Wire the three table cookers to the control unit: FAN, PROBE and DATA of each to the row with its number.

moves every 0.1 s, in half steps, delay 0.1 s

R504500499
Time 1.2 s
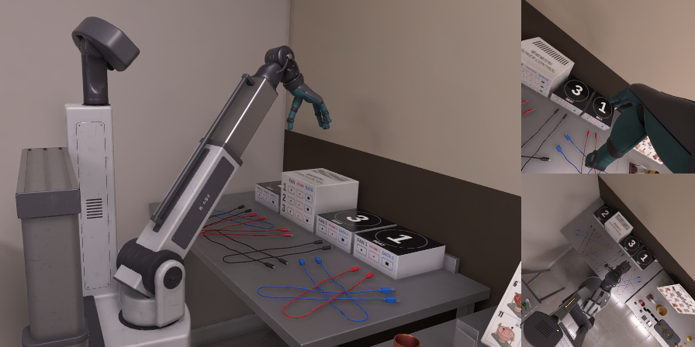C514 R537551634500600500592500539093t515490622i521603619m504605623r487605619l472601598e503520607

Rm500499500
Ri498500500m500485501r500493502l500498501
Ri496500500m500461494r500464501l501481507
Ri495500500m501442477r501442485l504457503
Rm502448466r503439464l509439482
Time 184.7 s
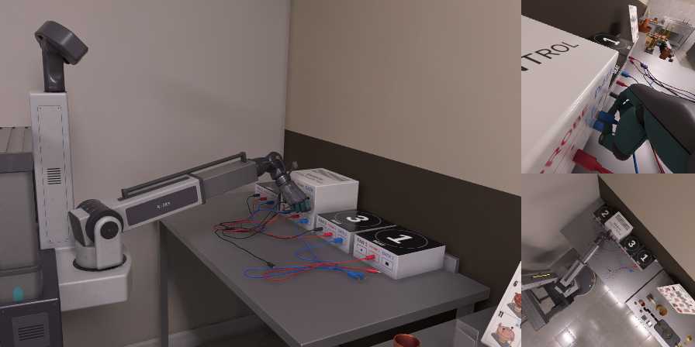C514 R546647709529592527551509414000t516535604i519560604m507533570r492528564l483531556e495605703

R517502511
R516502509
hold
R514502507
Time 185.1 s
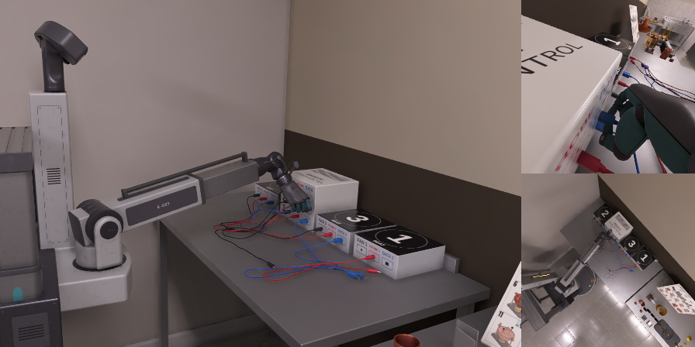C514 R547647710529592528551509414000t515535604i519560604m507533570r492528564l483531556e496605703

hold
hold
R507502503
R502500500t505517490i504483489
R502500500t501506497i501494497r500500499
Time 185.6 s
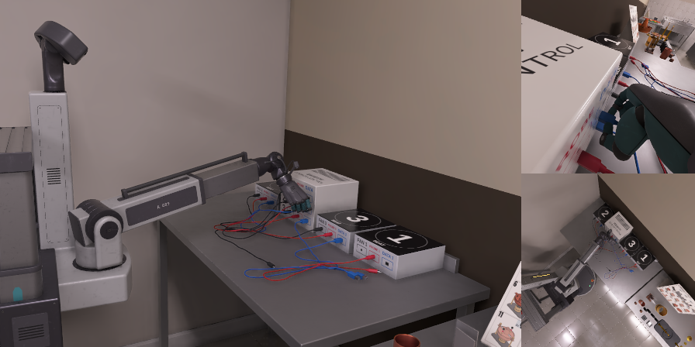C514 R547647710530591528551509414000t515535604i519560604m507533570r492528564l483531556e496605703

R502500500t499500500i500501500r500500501
R502500500t499499500r499500500
R500500498t499499499i500501500r500500499
R495492495t499499500r500500499
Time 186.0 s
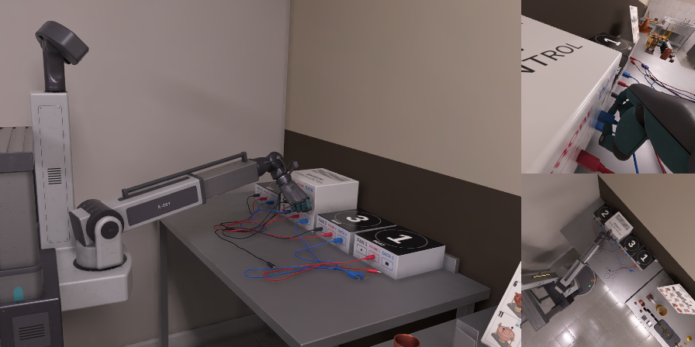C514 R546647710529592527551509415000t515534605i518562604m507533570r492528564l483531556e496604703

R490484492t499497500i499502500
R480474482500502502500t500493500i499505500m500500505r500500503l500500503
R473470471500506502500t502493500i499506500m500500507r500499505l500500505
R470484453500516500500t503497499i500503501m499502512r499502509l500501510
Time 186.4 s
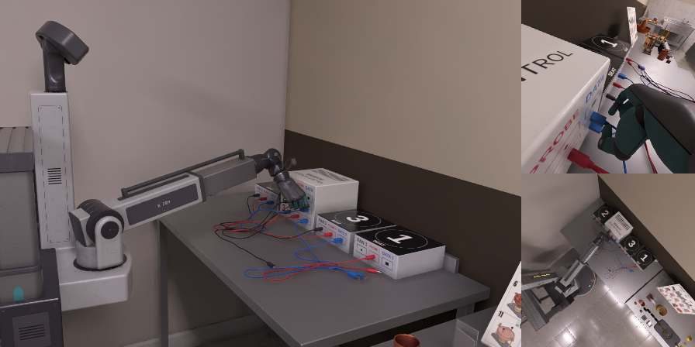C514 R543643707529592527550510414005t514529605i518566604m507533572r492528566l483531558e493601701

R468502435498526500500i500501501m499502510r499501506l500500506
R466510426498532500500m500501504r499501504l500500506
R465514422498536500500m500501503r500501503l500500505
R464516418498536500500m500501503r500501503
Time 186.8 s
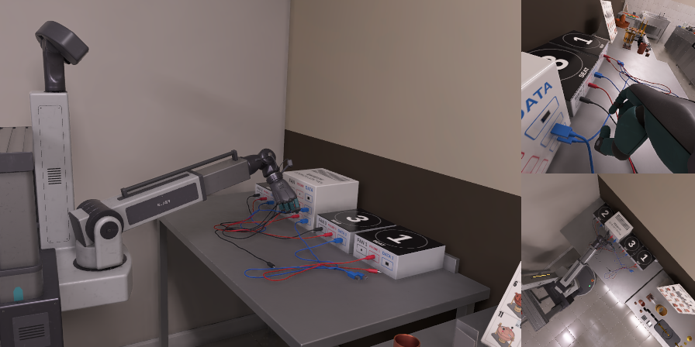C514 R535643693534592520532509406008t517527604i518568605m506534582r492529574l482531566e488601694

R464514418498536500500r500501502
R464514418498536500500m500501503r500501502l500501502
R466516417496536501500m500501502
R464516418496536501500m500501502
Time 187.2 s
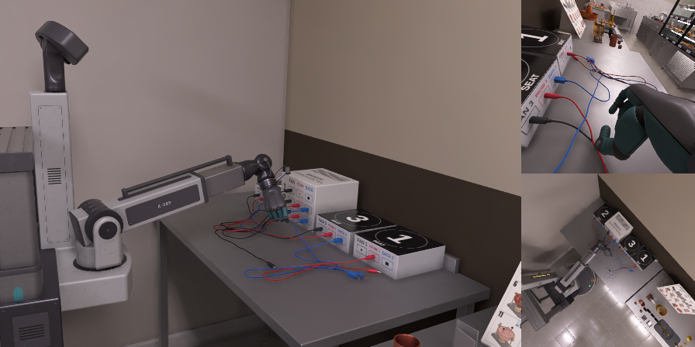C514 R527646674539592510506508400009t517528604i518568605m506535585r492531578l482531569e484604684

R464516420498536500500m500501501l500501501
R464516418498536500500l500501501
R464514418498536500500
R466514417498536500500
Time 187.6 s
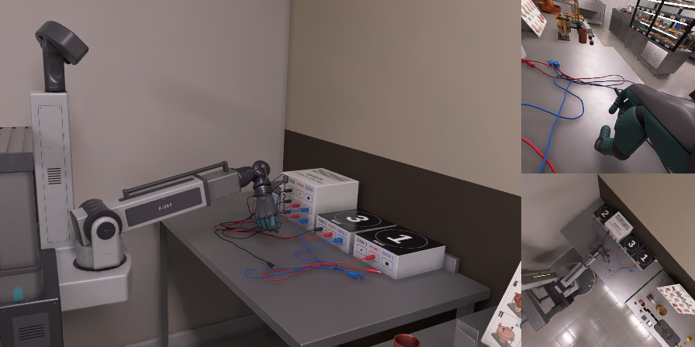C514 R519649656540592498479507402009t517528604i518568605m506536587r492531578l482532570e481607674

R466516419497536503500
R464516418497536503500
R467516421498534500500
R476522436498528500500
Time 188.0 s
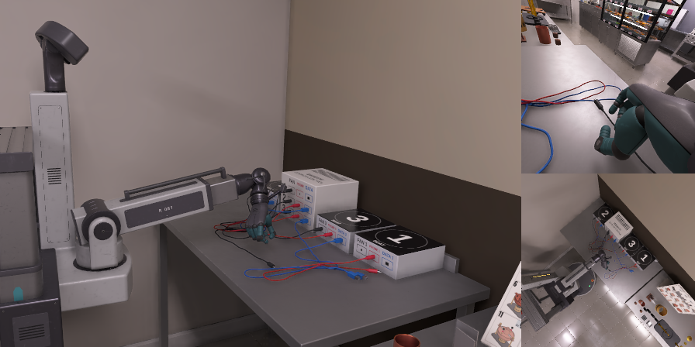C514 R511652638538592486454506411009t517528604i518568605m506536587r492531578l482532570e480610662

R488530453498520500500
R500530471
R505522487
R505512497
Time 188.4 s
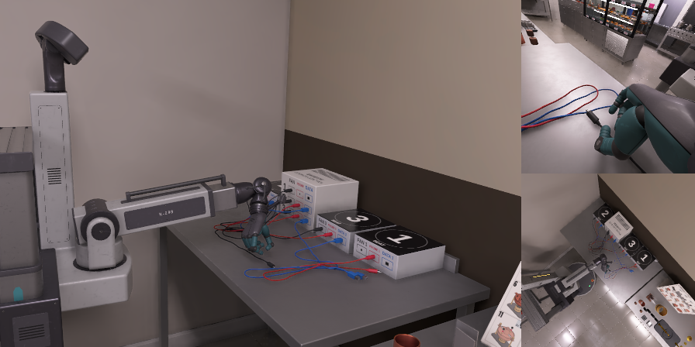C514 R508658629536591481444505417009t517528604i518568605m506536587r492531578l482532570e481615654

hold
hold
hold
R507504494
R512510489
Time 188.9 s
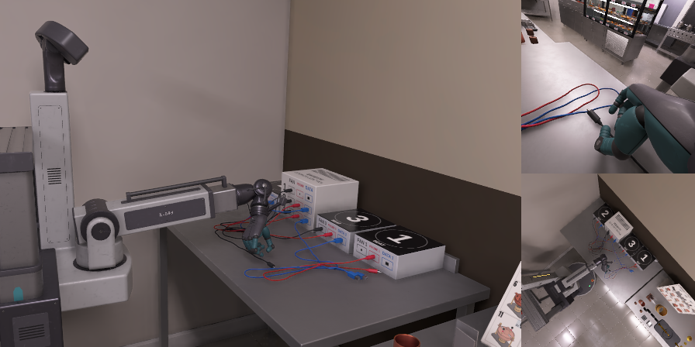C514 R509659628536591481444505417009t517528604i518568605m506536587r492531578l482532570e481617654

R517516486500498502500
R521522481500496502500
R519524484
R512522489
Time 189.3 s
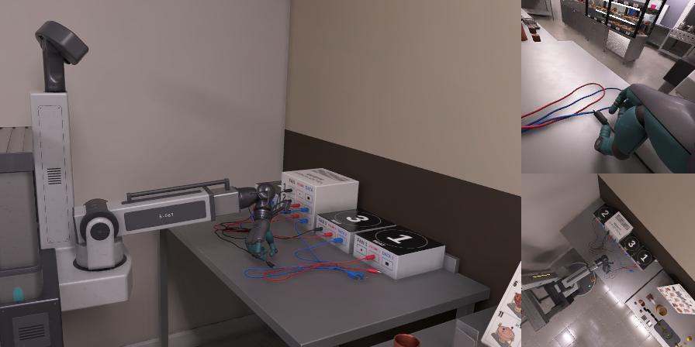C514 R512663625535592482445505417009t517528604i518568605m506536587r492531578l482532570e484619651

R507520492
R503516495
R502508498
hold
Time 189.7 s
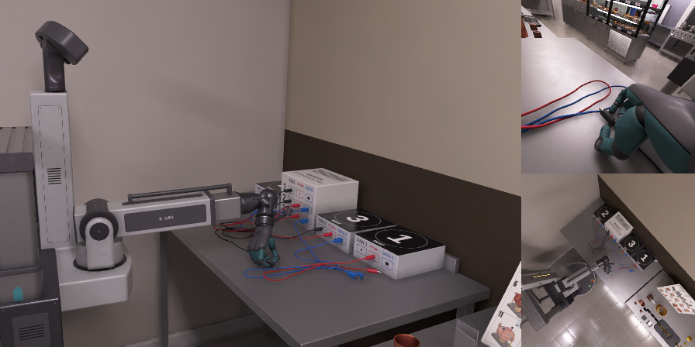C514 R514667624536592482445505416009t517528604i518567605m506536587r492531578l482532570e485623650

hold
R502508500i499501501
R502510500t500502500i499499501
Rt500505500i500497501
Ri500497501
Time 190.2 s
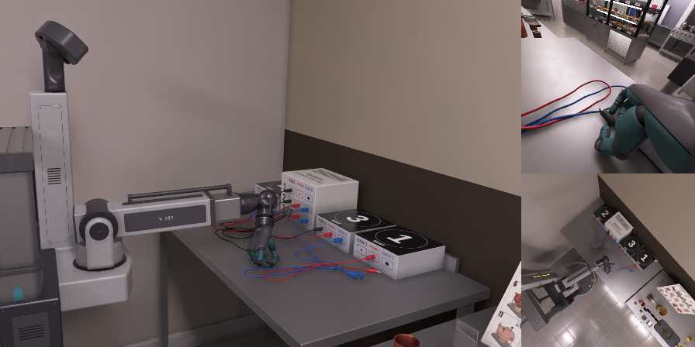C514 R514667623536592482445505416008t517528604i518566603m506536587r492531578l482532570e485623649

Rt500504500i500497501
Ri500497501
Rt500502500i500497501
Rt500500499i500499500
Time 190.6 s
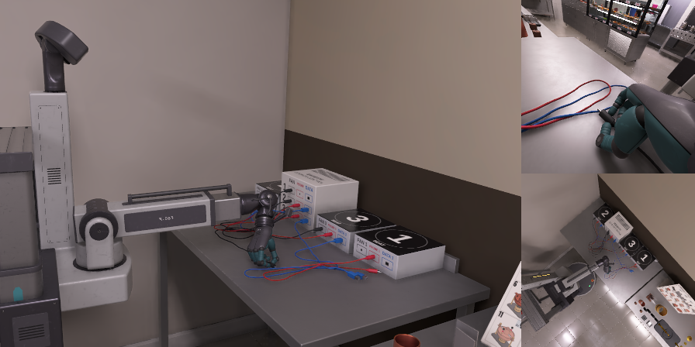C514 R514667624536592482445505416001t518532604i519562603m506536587r492531578l482532570e485623650

Rt500507496i501494497m500499497r500499497l501499498
Rt501513493i502489494m500498496r500499496l501499496
Rt501514493i502488493m500498496r500499496l502499496
Rt502515494i503486493m500498496r500499496l502499496
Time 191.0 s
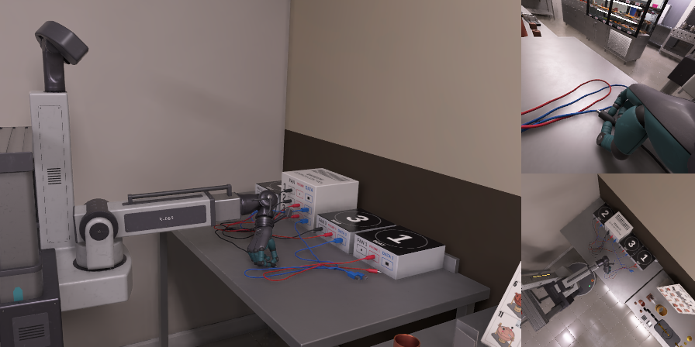C514 R514668623536592482445505416000t518535602i519559602m507535584r492530576l482532568e485623649

R502496502m500498496r500499496l502500496
R502488502i502486492m500499496r500499496l501499496
R502478500t502512494i503487492m500499496r500499496l501499496
R502470500t502507496i502491494m500499496r500499496l500499496
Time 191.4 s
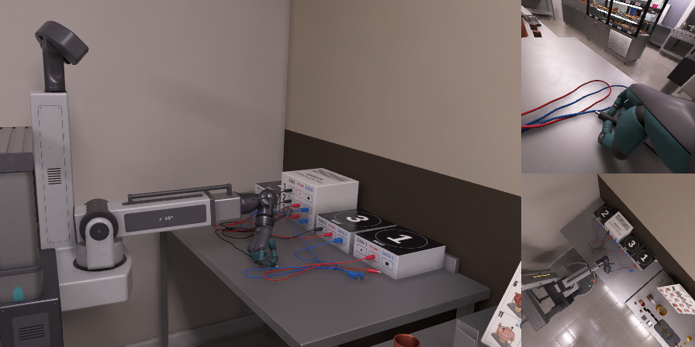C514 R514666624536592482445505416000t517536603i519559604m507533580r492529572l484531563e485622650

R502472500t501505497i501493496m500499496r500499496
R502480500m500499496r500499496
Rm500499496r500499496l500501499
Ri502492495m500500497l500501499
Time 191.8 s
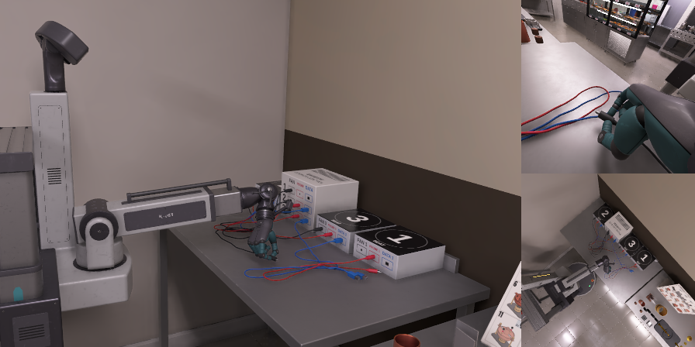C514 R514661624536592482445505416000t518536603i519560604m507532575r492528568l484530559e486618650

hold
Rt501505498m500501498r500501498l500501499
hold
hold
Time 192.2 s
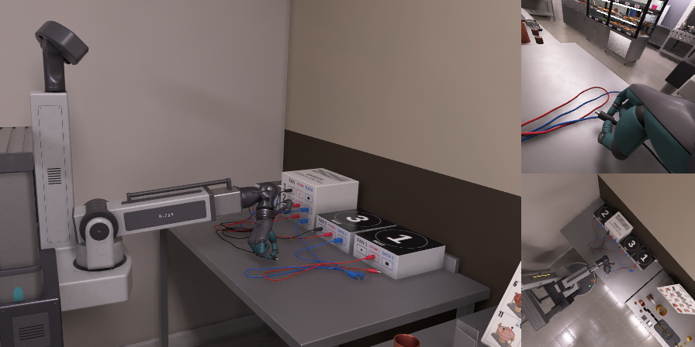C514 R514661624536592482445505416000t518536603i519560604m507532572r492528566l483531557e486618650

R510494500500494500500m500500499r499501498
R519486502500488500500
R528480504500482500500
R536476505500478500500
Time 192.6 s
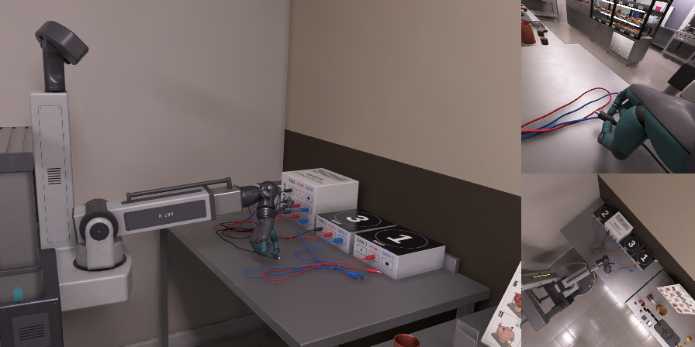C514 R516659624536592484449505414000t518536604i519560604m507532570r492529564l483531556e486616650

R546474505500472500500
R552476505500468500500
R557482506500468498500t501507497i501490494
R560488506500466498500t502509496i502489493
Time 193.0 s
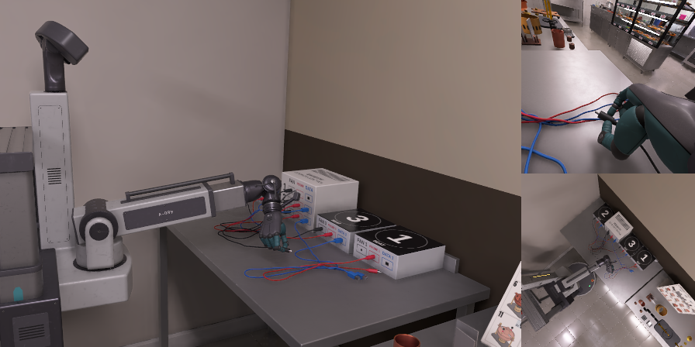C514 R525654626538592491468505406000t518536604i519560604m507532570r492529564l483531556e489612649

R563494507502466498500t502510495i502488492
R563500509502466498500t502512493i502486490
R563502507500466498500t503514492i499486489
R565502507500466498500t504515491i498486490
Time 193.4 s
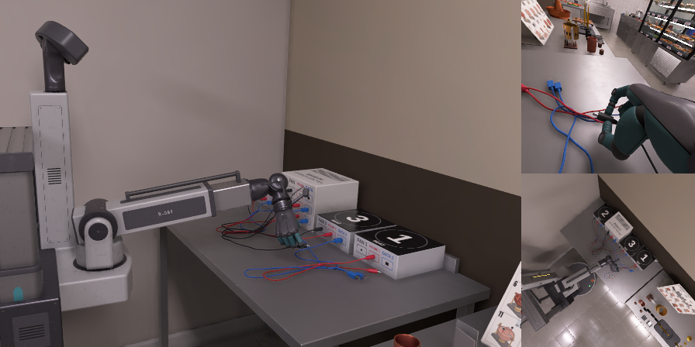C514 R539652628540592502493505400000t517536604i524557603m507532570r492529564l483531556e495610648

R565504509502466498500
R563504509502466498500i502487491
R563502507500468498500
R561502507500468500500
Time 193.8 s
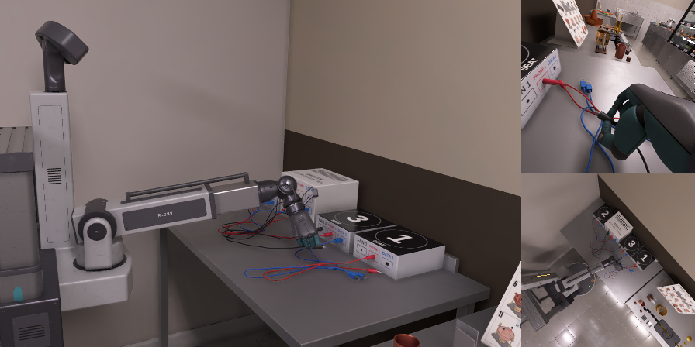C514 R553653630539591512518505402000t518536605i519558602m507532570r492529564l483531556e502611644

R552502505502472500500
R544502505502478498500
R540502506502480498500
R540502504500480498500t502514490i502489493
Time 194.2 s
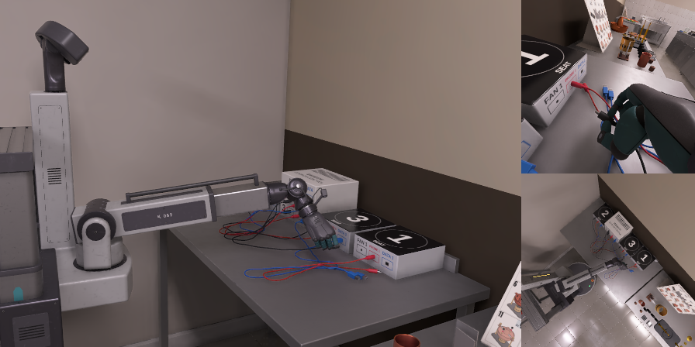C514 R564653632535591520538505408000t518536605i519558602m507532570r492529564l483531556e509611641

R540502504500478498500t502515490i502488493
R540504504502480500500t502514491i502489493
R536512505502482500500t503511493i500490494r500500498
R530520506500486500500t503510493i500491494
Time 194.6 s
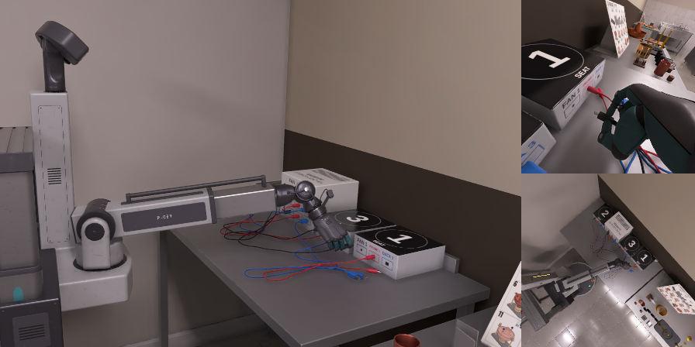C514 R573653633532591525552505415000t518536604i521558603m507532570r492529564l483531556e516611637

R521522504500492500500t502506496i501495498m500500499
R513520503i499494497
R505512503i501494497r500500499
Rt500506496
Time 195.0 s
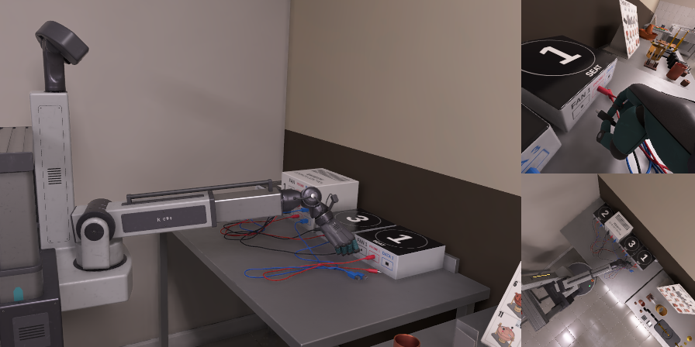C514 R578658634530591528558505419000t520536604i519559604m507532569r492529564l483531556e520615637

hold
hold
hold
hold
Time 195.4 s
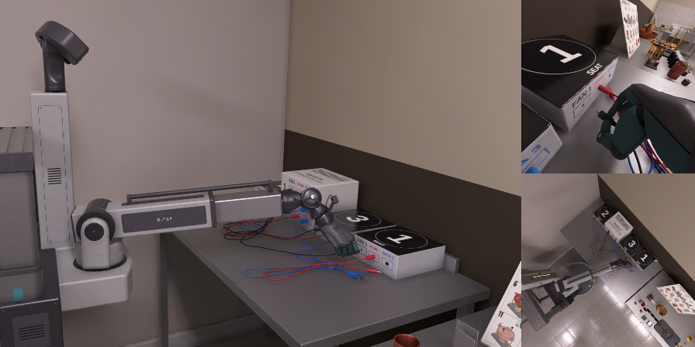C514 R578658634530591528558505419000t519536604i519559604m507532569r492529564l483531556e520615637

R509500502500492498500
R518502506500482498500
R522502510502478500500
R521500510502480500500
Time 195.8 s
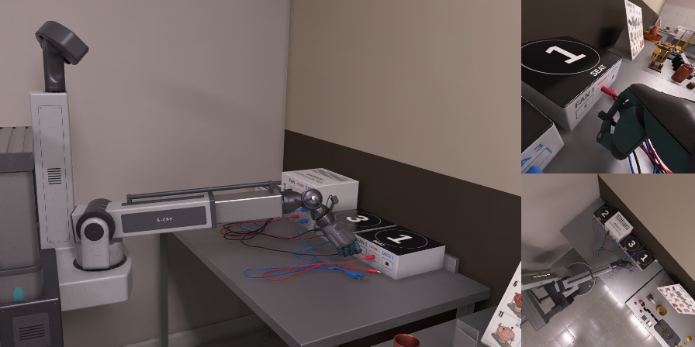C514 R580658635529591529563505423000t519536604i519559604m507532569r492529564l483531556e521616636

R511498506502488498500
hold
hold
hold
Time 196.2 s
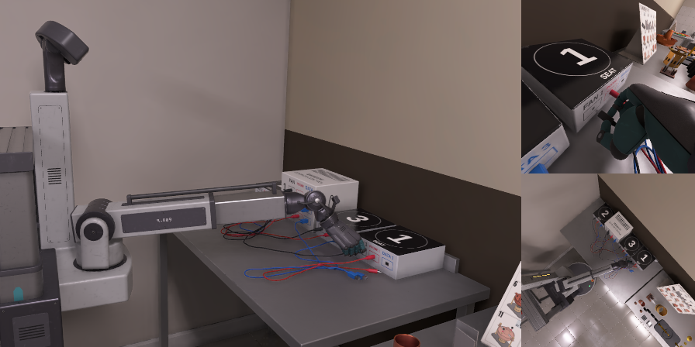C514 R582658637527591533571505429000t519536604i519559604m507532569r492529564l483531556e523616634

hold
hold
R504502501498500502500
R507502503498502502500
R509502504
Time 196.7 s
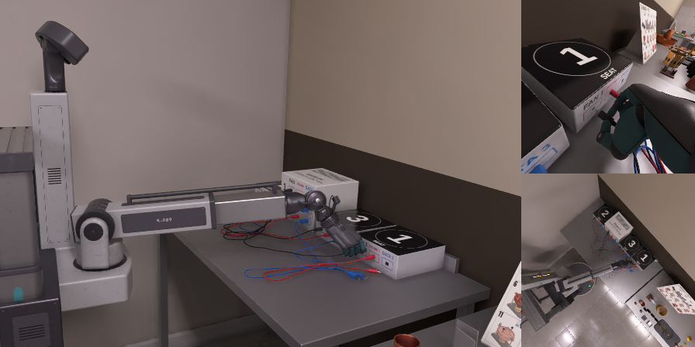C514 R583659637526591532570505429000t519536604i519559604m507532569r492529564l483531556e523616634

R507502505
R507500505t499506497i501493496m500500501
R507500503
R507500503
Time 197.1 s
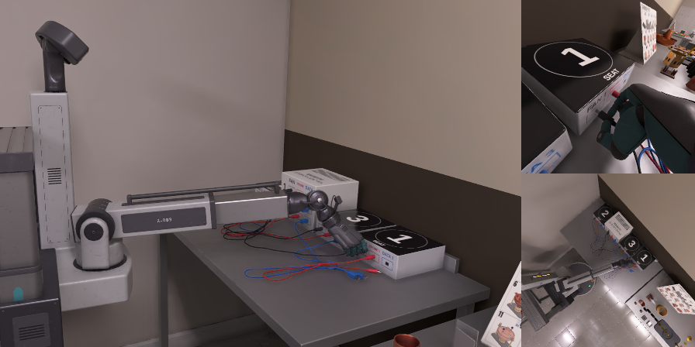C514 R584659638526591532570505429000t519536604i519559604m507532569r492529564l483531556e525616635

R507500505
hold
Rt501507496i502491495
Rt501509494i502490493
Rt502511493i503488492
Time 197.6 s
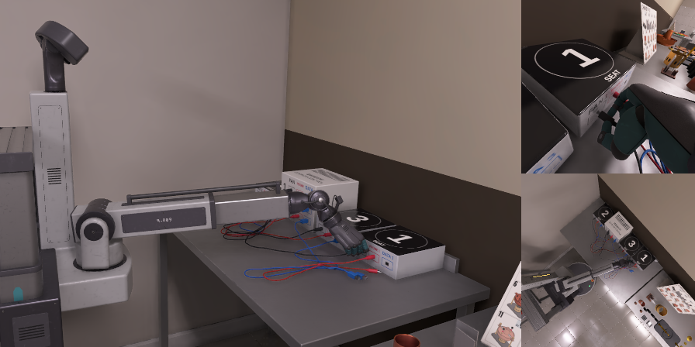C514 R585659638526591532570505429000t518536604i519559604m507532570r492529564l483531556e526616635

Rt502515491i503485490l501500501
R505500503t503520487i505481486
R508500507
R510502508t503522485i505480485
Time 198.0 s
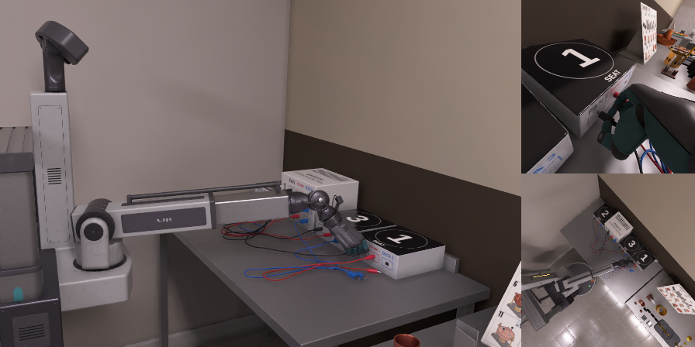C514 R585659638526591532570505429000t518536604i519558603m507532570r492529564l483531556e526616635

R510502508
R510502510
R513502512
R515504511
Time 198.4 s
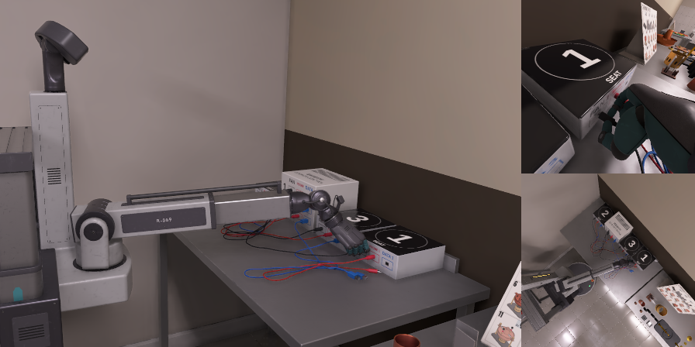C514 R586659638526591532570505428000t517536604i519558603m507532570r492529564l483531556e527616636

R515504511
hold
hold
hold
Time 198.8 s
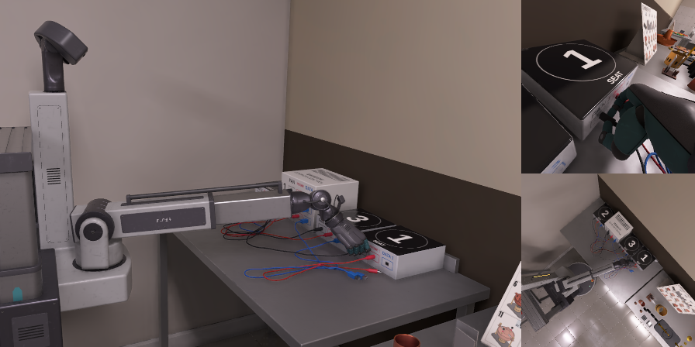C514 R587659638527591532569505428000t517536604i519558603m507532570r492529564l483531556e528616636

hold
hold
hold
hold
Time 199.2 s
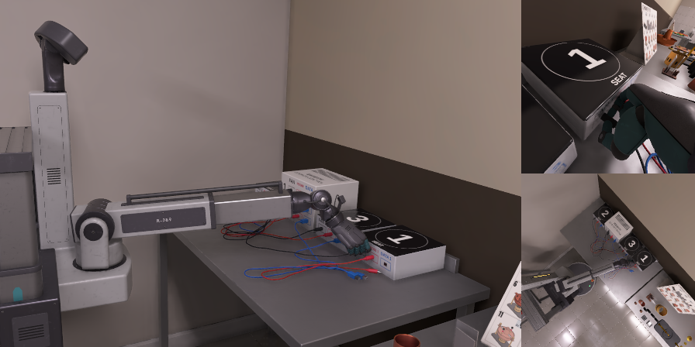C514 R587659639527591532569505428000t517536604i519558603m507532570r492529564l483531556e528616636

hold
R503502505
R498502500t502517489i503484489
R498502500t500506497i501494497r500500499
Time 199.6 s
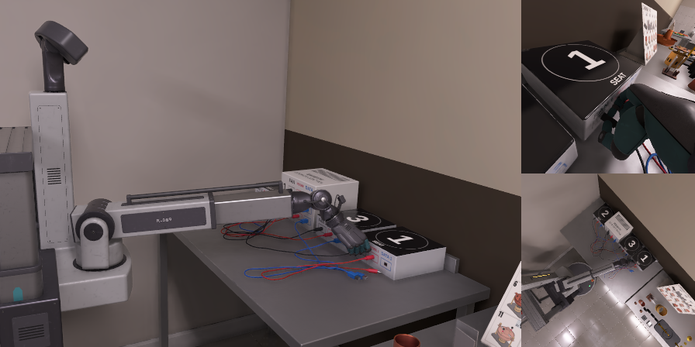C514 R587659639527591532569505428000t518536604i519558603m507532570r492529564l483531556e528616636

R498502500t499500500i500501500r500500501l500500501
R498502500t499499500r499500500l499500500
R496502499t499499500r500500499l500500499
R495498497t499498499i500500499r500500499l501500500
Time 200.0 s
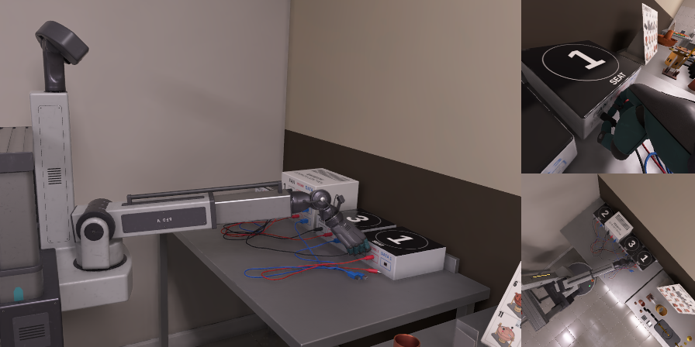C514 R586658639526591532570505429000t518535605i519560604m507532570r492529564l482531556e527616636

R495494497t499497500i499502500l501500500
R493490497t499493499i499507501m500500504r500500503l500499504
R493490497t500493501m500501507l500500508
Rt500496500m500500509r499501509l500501510
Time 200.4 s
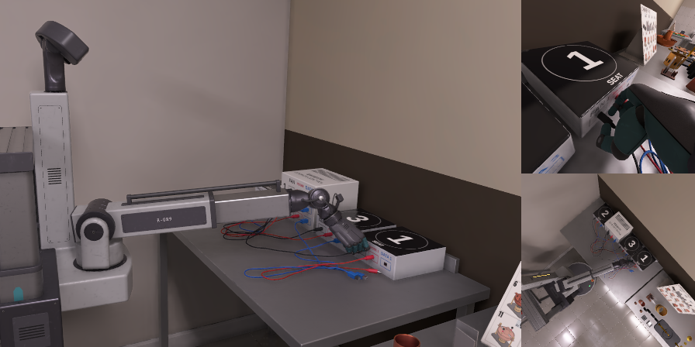C514 R585657638526591532570505429003t517530604i518564604m507532572r492528566l483531558e526615636

Rm500503510r499501506l500501506
Rt500501499m500502506
Rm499503506r500501503l500501502
Rr500501503l500501502
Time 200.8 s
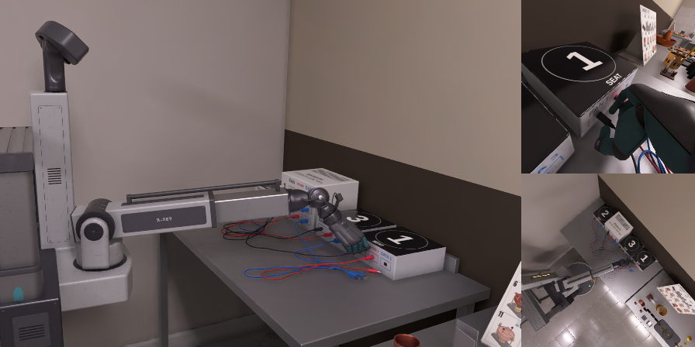C514 R585657638526591532570505429008t517528604i518567605m507534582r491530573l482532565e526614635

Rr500501503l500501502
R500500500m500501502r500501503l500500505
Rm500501502l500500504
Rl500500502
Rl500500501
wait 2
R500500500
R497500497 B502501500
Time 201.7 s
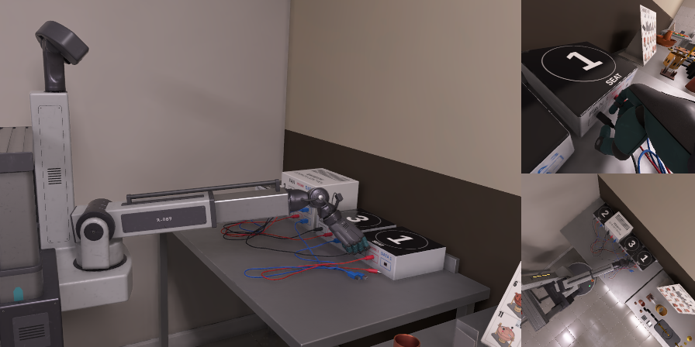C514 R584657638526591532570505429008t517528604i518567605m506536587r492531578l482532570e525614635

R492500493 B504501500
R492502493 B506502500
R490502490 B508503500
R487500486 B509503500
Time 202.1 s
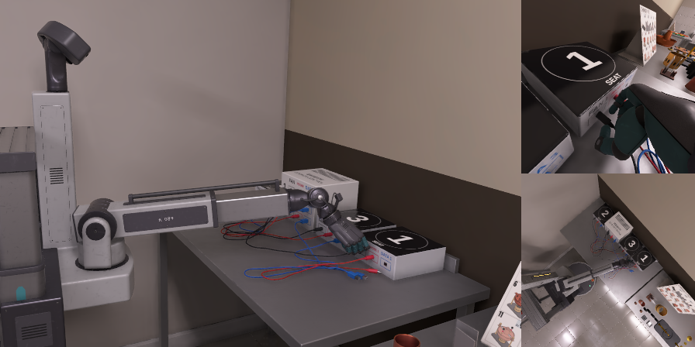C514 R584657638526591532570505429008t517528604i518567605m506536587r492531578l482532570e525614635

R484500483 B511504500
R482500481 B512504500
R482500481 B513505500
R479500480 B514505500
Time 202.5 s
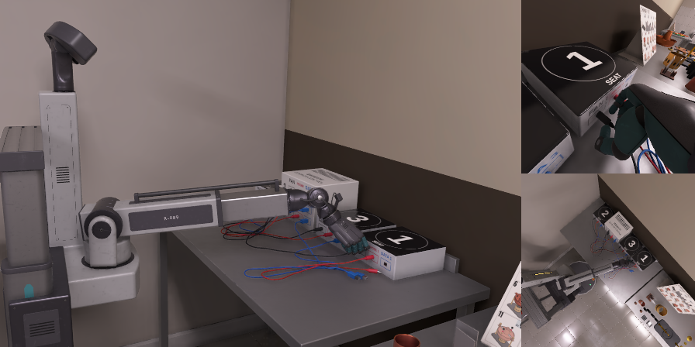C514 R584657638526591532570505429008t517528604i518567605m506536587r492531578l482532570e525614636

R477500480 B514505500
R479500480 B514505500
R479500478 B515505500
R479500480 B515505500
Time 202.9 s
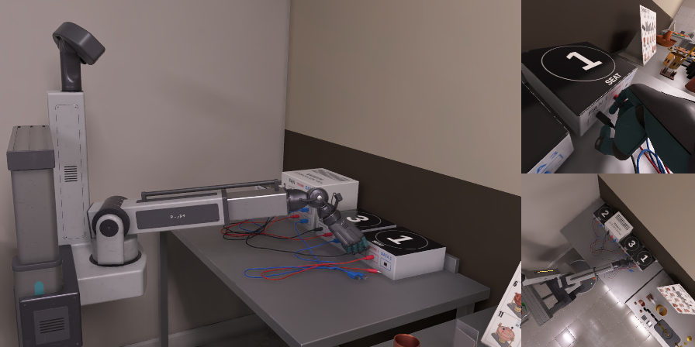C514 R584656638526591532570505429008t517528604i518567605m506536587r492531578l482532570e525614636

R482502481 B513505500
R480500482 B512504500
R482498483 B512504500
R486500484 B510504500
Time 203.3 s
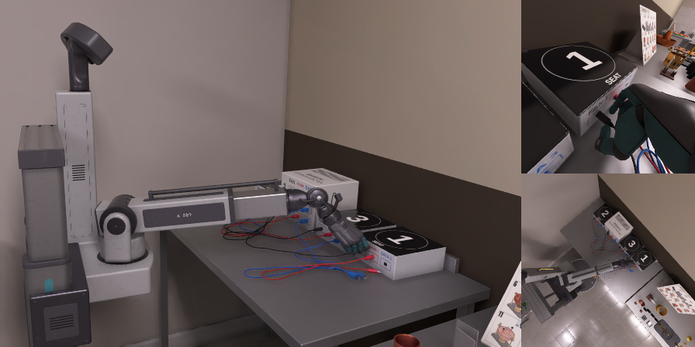C514 R584657638526591532570505429008t517528604i518567605m506536587r492531578l482532570e525614637

R489500488 B508503500
R490500490 B507502500
R492500493 B505502500
B503501500
